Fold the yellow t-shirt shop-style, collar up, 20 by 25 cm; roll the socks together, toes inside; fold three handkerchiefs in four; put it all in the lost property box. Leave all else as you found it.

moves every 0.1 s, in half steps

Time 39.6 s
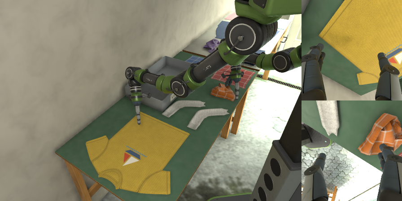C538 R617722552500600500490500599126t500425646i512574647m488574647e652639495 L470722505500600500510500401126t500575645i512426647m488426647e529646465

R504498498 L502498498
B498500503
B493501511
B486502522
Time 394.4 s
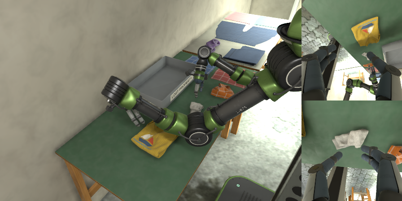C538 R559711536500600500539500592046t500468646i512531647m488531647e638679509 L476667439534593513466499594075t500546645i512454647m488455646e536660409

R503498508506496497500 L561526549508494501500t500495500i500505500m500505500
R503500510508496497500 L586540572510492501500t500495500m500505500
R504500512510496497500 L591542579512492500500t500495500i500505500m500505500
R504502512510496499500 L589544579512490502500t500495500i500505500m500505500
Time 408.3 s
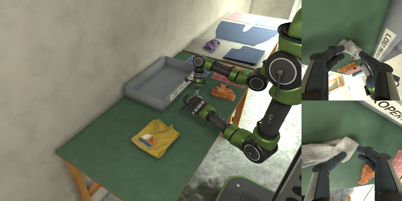C538 R564732563507596529522471593025t500479645i512520646m488521646e635677514 L547727520513582555447459574035t500527646i512475646m488475647e599685405

R494476469488500504500t500504499i500497499m500497499 L465444430478514517500
R496488466488500504500t500497501i500502501m500501501 L462446426478514517500
R495496464486500504500 L460446423478514517500
R493500463486500502500t500497501i500503501 L457446421478514517500
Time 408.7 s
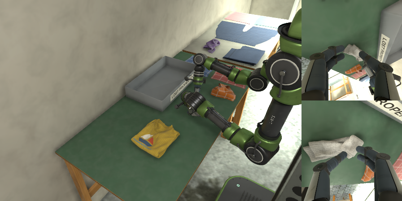C538 R563729558505597522522477595024t500479645i512519646m488521646e635677513 L541718508508589544457463583035t500527646i512474646m488475647e600685404

R493500459486502502500 L455446417478514517500
R492502453486502504500 L451448416480514517500
R493502448486502504500 L448450412480514517500
R493502446488500504500 L446450408478514517500
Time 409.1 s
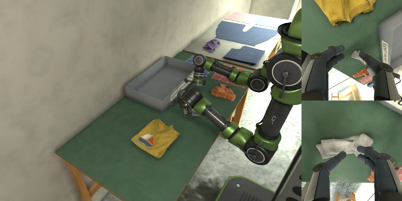C538 R561729551503599515523485596026t500478645i512521647m488521647e636678512 L533710495502594533467469589035t500527646i512474646m488475647e599685404

R493504442488500504500 L443450405478514517500
R490506439486500504500 L439452401478514517500
R490508435486502504500 L436454397478514517500
R489508433486502504500 L434456396478514517500
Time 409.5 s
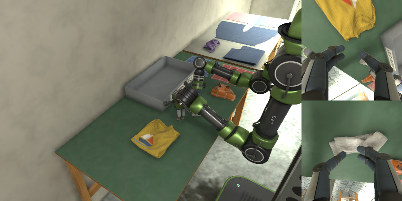C538 R560730541502600508524492597026t500478645i512521647m488521647e637678509 L522702479495597522477477595035t500527646i512474646m488475647e596684406

R489512429486500504500 L432456392478514517500
R491512431488500502500 L434458394478512517500
R493510446490500501500 L452470422483508512500
L474482455
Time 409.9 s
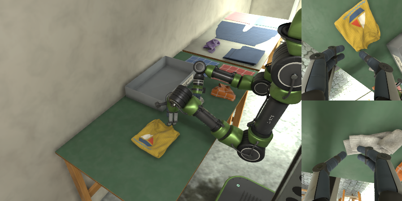C538 R558732530501600501524499597026t500478645i512521647m488521647e638679506 L511696462487598512485486598035t500527646i512474646m488475647e591684407

hold
hold
hold
hold
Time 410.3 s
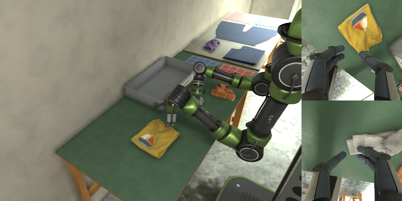C538 R557733529500600500524500597026t500478645i512521647m488521647e638679506 L510695460486599510486488598035t500527646i512474646m488475647e590684408

hold
R503516506500496502500t500502499i500498499m500498499
R501532510500492502500t500505499i500495499m500495499
R502544514500488502500t500502500i500498500m500498500
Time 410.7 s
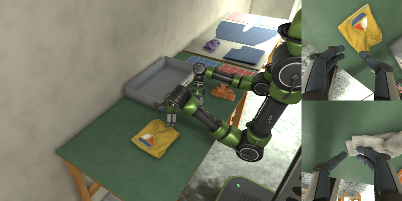C538 R557736530500600500522500598021t500481645i512519646m488519646e638679507 L510695460486599510486488598035t500527646i512474646m488475647e590684408

R502544514500486500500t500504499i500496499m500496499
R504540512500486500500t500498501i500501501m500501501
R503534508500486500500t500499500m500500501
R502530504t500498501i500501501m500501501
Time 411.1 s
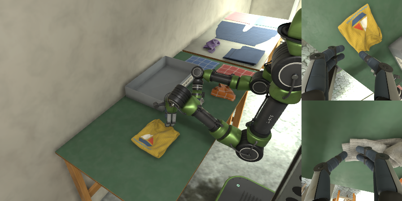C538 R557742532500600500514500599021t500481645i512519647m488519647e636678508 L510695460486599510486488598035t500527646i512474646m488475647e590684408

R502526502
R502522502
R502518500
hold
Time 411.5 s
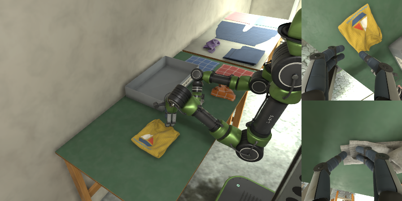C538 R557746532500600500513500599021t500480646i512518647m488518647e635678509 L510695460486599510486488598035t500527646i512474646m488475647e590684408

hold
Ri500501500
Rm500501500
hold
Rt500501500
Rt500505500i500496501m500496501
